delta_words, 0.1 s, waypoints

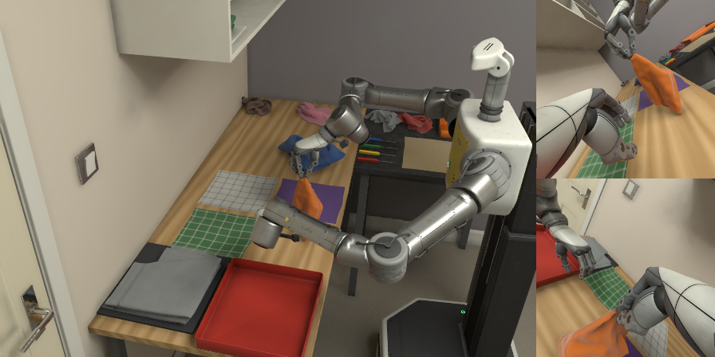R 113 951 1565, -13 99 -1, -99 -13 -6, 0, tips 16 38 134, 24 51 135, 7 52 135, -11 51 131. L 8 1072 1397, -1 91 42, 2 42 -91, 39, tips 14 -23 134, 25 -78 135, 6 -78 135, -11 -79 131. Base. Camera 1195, 0 53 85, 100 0 0

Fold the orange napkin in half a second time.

R left 20 up 58 away 12 tipnear 1 ccw 3 tipleft 3t503527489i497485493m499491495r500500500 L right 4 away 8 tipaway 10 close 1t500499500i500500500m500501500r500500500 B500500500
